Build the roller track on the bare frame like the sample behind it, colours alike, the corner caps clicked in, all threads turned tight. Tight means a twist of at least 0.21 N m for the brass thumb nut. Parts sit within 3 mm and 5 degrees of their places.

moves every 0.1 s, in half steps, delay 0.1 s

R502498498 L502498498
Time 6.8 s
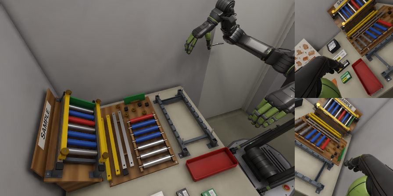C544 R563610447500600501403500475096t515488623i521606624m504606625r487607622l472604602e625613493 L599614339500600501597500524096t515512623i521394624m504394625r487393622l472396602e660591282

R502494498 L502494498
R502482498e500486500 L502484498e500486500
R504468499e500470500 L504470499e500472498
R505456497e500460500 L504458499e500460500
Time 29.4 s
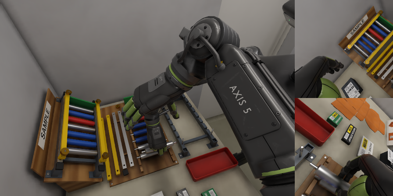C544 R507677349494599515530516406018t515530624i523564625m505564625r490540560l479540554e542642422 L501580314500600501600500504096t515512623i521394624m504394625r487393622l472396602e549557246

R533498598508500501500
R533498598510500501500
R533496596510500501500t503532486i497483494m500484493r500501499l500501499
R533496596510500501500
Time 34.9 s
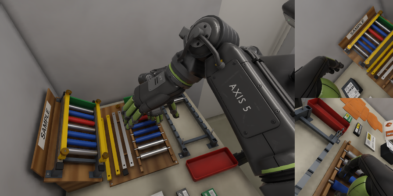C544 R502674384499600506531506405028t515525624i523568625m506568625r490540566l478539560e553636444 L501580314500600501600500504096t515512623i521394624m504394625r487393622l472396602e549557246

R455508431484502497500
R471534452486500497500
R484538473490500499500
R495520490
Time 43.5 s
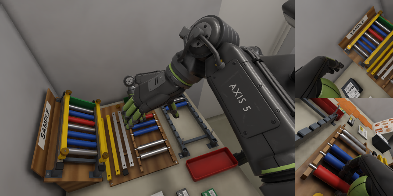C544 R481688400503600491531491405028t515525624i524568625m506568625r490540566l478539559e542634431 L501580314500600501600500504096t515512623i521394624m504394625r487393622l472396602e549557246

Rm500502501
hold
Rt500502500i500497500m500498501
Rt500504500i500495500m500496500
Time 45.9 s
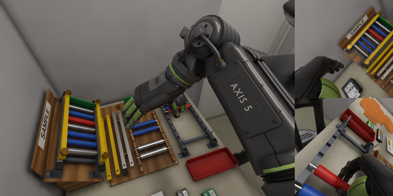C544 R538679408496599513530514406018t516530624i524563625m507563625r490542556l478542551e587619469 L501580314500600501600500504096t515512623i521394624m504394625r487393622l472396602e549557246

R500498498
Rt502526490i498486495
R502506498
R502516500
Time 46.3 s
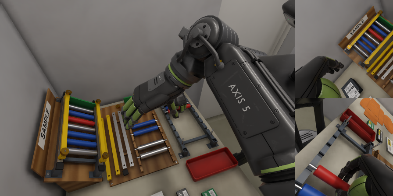C544 R538680408496599513530513406018t515530624i524563625m507563625r490543556l478542551e587619469 L501580314500600501600500504096t515512623i521394624m504394625r487393622l472396602e549557246

R502520500500498500500t503527489
R502518498
R502512498
hold
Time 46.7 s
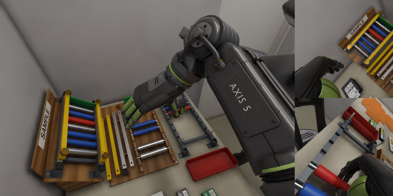C544 R538684408496599513531513406018t515530624i524563625m507563625r490543556l478542551e587621469 L501580314500600501600500504096t515512623i521394624m504394625r487393622l472396602e549557246

hold
Rt502526490
Rt501512497i499494499m500494498
Rt500499500i500501500m500501500
Rt500497500i500503500m500503500
Rt500496500i500504500m500504500
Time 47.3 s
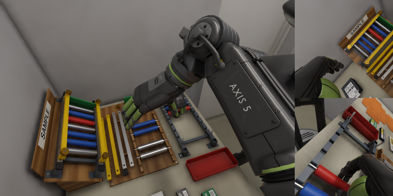C544 R538684408496599513531513406020t515529624i524564626m507564626r490543556l478542551e587621469 L501580314500600501600500504096t515512623i521394624m504394625r487393622l472396602e549557246

Rt500497500
Ri500502500m500503500r500499501l500499501
Rr500498504
Rr500499503l501498505
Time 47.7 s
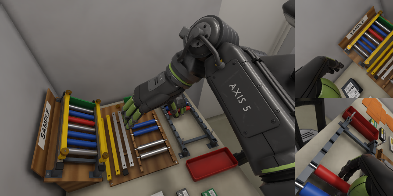C544 R538685408496599513531513406028t515525624i524568626m507568626r490543556l478542551e587621469 L501580314500600501600500504096t515512623i521394624m504394625r487393622l472396602e549557246

Rr500499507l501499503
R502496498l501499506
R497480490
R491460483r500500502l500499504
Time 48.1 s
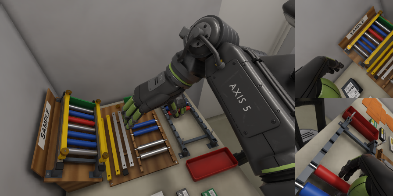C544 R538684408496599513531513406029t515525624i524568626m507569626r490541563l478540556e587621469 L501580314500600501600500504096t515512623i521394624m504394625r487393622l472396602e549557246

R477462457r500500502l500500502
R461480431
R450492417
R448494415498500500500
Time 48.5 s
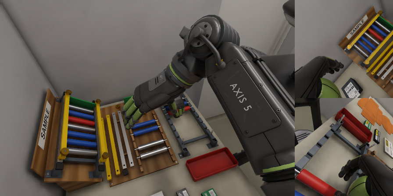C544 R532678400496599513531513406029t515525624i524568626m507569626r490541566l478539560e579628464 L501580314500600500600500504096t515512623i521394624m504394625r487393622l472396602e549557246

R450494413
R452494413
R452494415
R450494415498500500500
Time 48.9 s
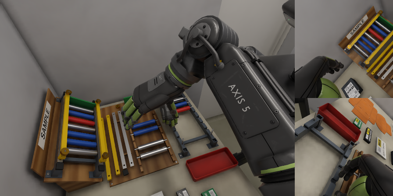C544 R521677381496599512531512406029t515525624i524568626m507569626r490541566l478539560e563639449 L500580314500600501600500504096t515512623i521394624m504394625r487393622l472396602e549557246

R450494415
R450494415
R450494415
R452494417498500502500
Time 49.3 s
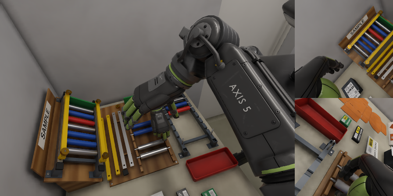C544 R509677362497599511531512406029t515525624i524568626m507569626r490541566l478539560e548642432 L501580314500600501600500504096t515512623i521394624m504394625r487393622l472396602e549557246

R459506429
R468520444498500500500
R482518467
R495506488
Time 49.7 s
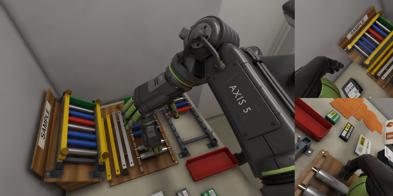C544 R500679346497599511532511406029t515525624i524568626m507569626r490541566l478539560e540642416 L501580314500600501600500504096t515512623i521394624m504394625r487393622l472396602e549557246

hold
hold
hold
hold
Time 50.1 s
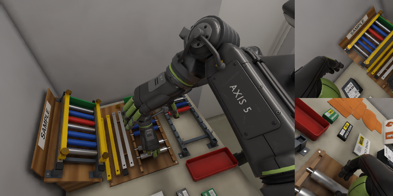C544 R499680345497599510531511406029t515525624i524568626m507569626r490541566l478539560e539642415 L501580314500600501600500504096t515512623i521394624m504394625r487393622l472396602e549557246

hold
R500500502
hold
R502498502
hold
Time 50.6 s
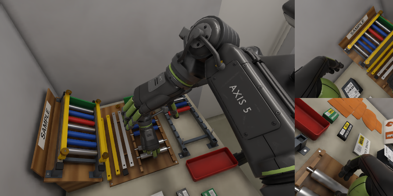C544 R498680345497599510531511406029t515525624i524568626m507569626r490541566l478539560e540642415 L501580314500600501600500504096t515512623i521394624m504394625r487393622l472396602e549557246

hold
R502518502
R504536500500502502500
R504540500
R502532500
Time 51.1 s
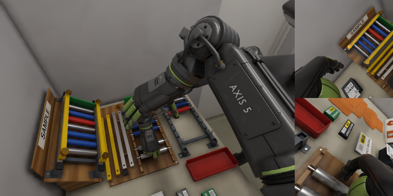C544 R499684345496599510531511405029t515525624i524568626m507569626r490541566l478539560e541644415 L501580314500600501600500504096t515512623i521394624m504394625r487393622l472396602e549557246

R502518500
hold
hold
hold
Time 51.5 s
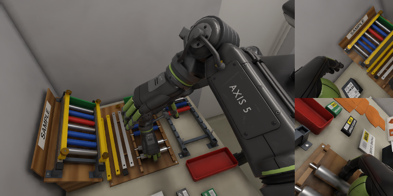C544 R499689345496599510531511405029t515525624i524568626m507569626r490541566l478539560e542645415 L501580314500600501600500504096t515512623i521394624m504394625r487393622l472396602e549557246

R500498502t500504501i500494500m500494500
hold
Rt500504500i500494500m500494500
Ri500498499m500499499
Rt501516496i499493498m499493497r500500498l501500499
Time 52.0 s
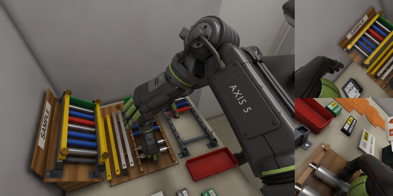C544 R499689345496599510530511405022t515527625i524564626m507564626r490541566l478539560e542645415 L501580314500600501600500504096t515512623i521394624m504394625r487393622l472396602e549557246

Rt502529490i498486495m499487494r500500497l501500497
Rt504537484i497482493m499483492
Rt504535484i497482493r500500497l501500497
R504480504i497481493m499482492r500500497
